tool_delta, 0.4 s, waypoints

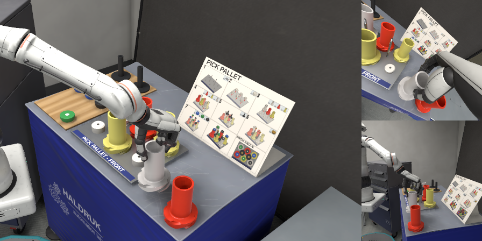R -28 870 1030, 1 100 0, 72 0 70, 57, tips 21 26 176, 34 104 178, 9 105 177, -14 59 81, -31 59 74. Base. Camera 1053, 4 59 81, 100 -6 0

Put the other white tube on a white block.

R585527479500502501485t503533492i498483497m500483495r500501498l500500498 B500500500
